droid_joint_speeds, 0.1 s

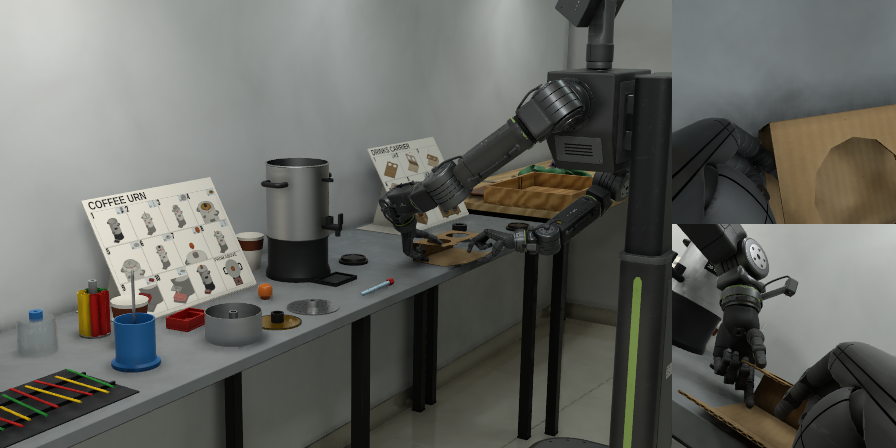R joints 11 38 -77 102 -82 -48 128, 385 -35 30, 60 44 -67, 70 10 70, 15, tips 13 19 104, 13 56 105, 6 36 62, -8 34 55, -18 33 50. L joints 47 21 -66 61 84 -66 55, 490 22 35, -62 -63 -47, -61 1 79, 37, tips 13 -4 105, 13 -70 106, 5 -37 63, -8 -34 55, -18 -33 50. Torso joints 766. Base. Camera -776 2280 641, 56 -80 -20, -82 -58 0

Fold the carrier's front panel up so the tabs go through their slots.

[0.10, 0.07, 0.12, 0.22, 0.33, 0.11, -0.28, 0.99, 0.000, 0.000, 0.000, 0.000, 0.000, 0.000, 0.000, 0.000, 0.000, 0.000, 0.000, 0.000, 0.000, 0.000, 0.000, 0.00, 0.00, 0.00, 0.00, 0.00, 0.00, 0.00, 0.35, -0.001, -0.001, -0.010, 0.000, 0.000, 0.000, 0.000, 0.000, 0.000, 0.000, 0.000, 0.000, 0.000, 0.000, 0.000, 0.000, 0.000, 0.000, 0.00]
